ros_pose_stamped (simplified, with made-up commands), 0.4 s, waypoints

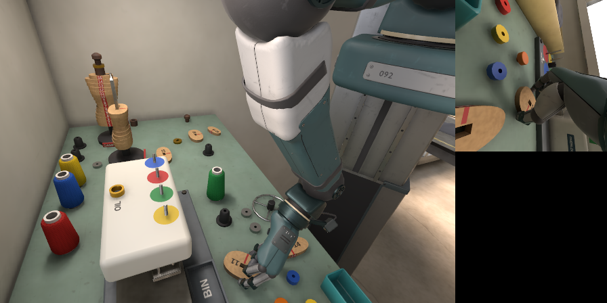R 317 -122 15, 8 -48 -87, 99 17 0, 35, tips 15 11 124, 15 78 125, 7 44 65. Base. Camera 586 -39 478, -72 -43 -54, -55 84 7
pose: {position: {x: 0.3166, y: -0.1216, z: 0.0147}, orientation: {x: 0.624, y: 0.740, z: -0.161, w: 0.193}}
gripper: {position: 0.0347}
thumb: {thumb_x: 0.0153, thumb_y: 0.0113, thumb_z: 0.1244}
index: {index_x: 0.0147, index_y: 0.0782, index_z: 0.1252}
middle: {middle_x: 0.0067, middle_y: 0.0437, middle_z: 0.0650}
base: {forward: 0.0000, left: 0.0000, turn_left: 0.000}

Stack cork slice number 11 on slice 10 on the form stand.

pose: {position: {x: 0.3151, y: -0.1203, z: 0.0191}, orientation: {x: 0.523, y: 0.766, z: -0.210, w: 0.308}}
gripper: {position: 0.0199}
thumb: {thumb_x: 0.0160, thumb_y: 0.0179, thumb_z: 0.1237}
index: {index_x: 0.0153, index_y: 0.0724, index_z: 0.1245}
middle: {middle_x: 0.0066, middle_y: 0.0437, middle_z: 0.0658}
base: {forward: 0.0003, left: 0.0000, turn_left: 0.000}
